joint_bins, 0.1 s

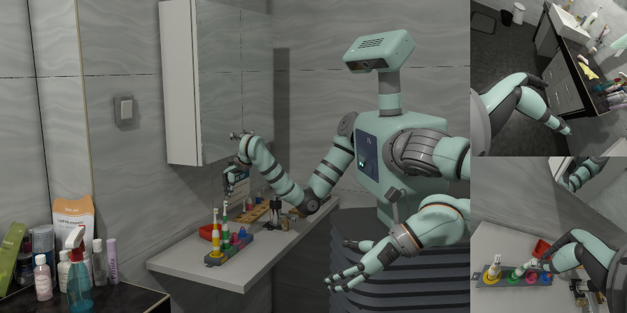R joints 37 -3 0 112 32 -157 121, 501 -218 986, 15 9 -98, 49 -87 -1, 0, tips 13 29 105, 14 43 105, 5 37 62. L joints -58 56 49 132 97 -38 96, 295 458 1033, 64 -68 -37, -52 -73 45, 81, tips 13 10 103, 18 -89 104, 3 -89 105. Torso joints 275. Base. Camera 510 1225 1401, -3 -98 -19, -100 3 -3

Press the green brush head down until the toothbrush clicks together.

128 129 126 126 127 131 129 1 128 129 128 128 128 128 128 128 128 128 128 128 128 128 128 128 255 128 128 128 128 128 128 128 128 128 128 128 128 128
